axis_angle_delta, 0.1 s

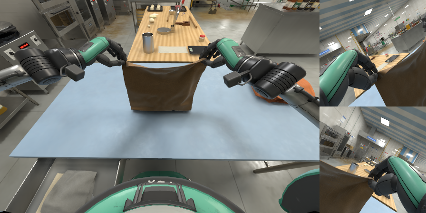R 493 -165 1123, 65 33 -68, 68 15 72, 0, tips 16 44 122, 21 56 125, 4 55 124, -12 52 122, -28 54 110. L 493 140 1119, 49 -46 -74, -66 35 -66, 0, tips 16 -43 121, 21 -56 124, 4 -56 124, -12 -54 122, -28 -56 110. Base. Head 0 48. Camera 113 0 1334, 61 0 -80, 0 -100 0

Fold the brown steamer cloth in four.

right position: 0.8 0.0 -0.8; rotation: 0.42 0.59 -0.69 0.1; thumb: 0.1 0.9 -0.4; index: -0.1 -0.8 -0.3; middle: 0.0 -0.1 -0.1; ring: 0.0 0.0 0.0; little: 0.0 0.0 0.0
left position: 0.7 -0.1 -0.8; thumb: 0.0 -0.7 -0.3; index: 0.0 0.5 -0.2; middle: -0.1 0.2 -0.1; ring: 0.0 0.0 0.0; little: 0.0 0.0 0.0
base: 0.0 0.0 0.0
